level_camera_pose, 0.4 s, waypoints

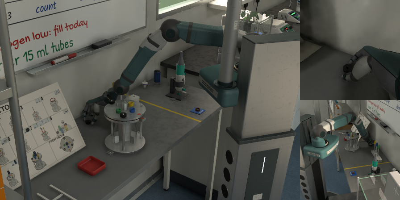R -272 939 1635, -30 88 -36, -77 0 64, 23, tips 15 20 125, 15 73 125, 6 44 74. Base. Camera 956, 1 45 89, 100 -2 0
R432735659470588464423500564023t500500500i500500500m500500500 B500500500

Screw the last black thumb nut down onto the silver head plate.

R432735659470588464423500564016t500506500i500496500
